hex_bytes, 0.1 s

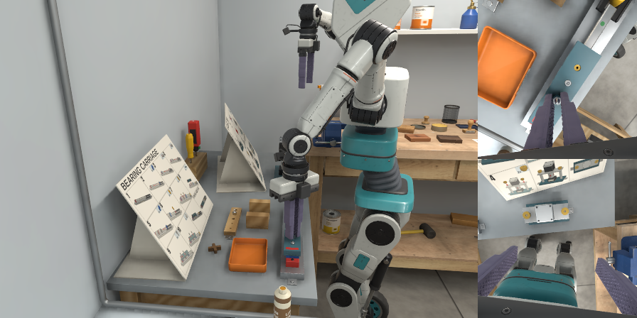R 261 236 1510, 0 100 0, 37 0 93, 128. L 138 547 899, 0 100 0, 85 0 53, 12. Base. Camera 623, -1 34 94, 100 2 0

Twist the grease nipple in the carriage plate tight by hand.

8008008008008008000007FF7F8801800800800FFF800800800
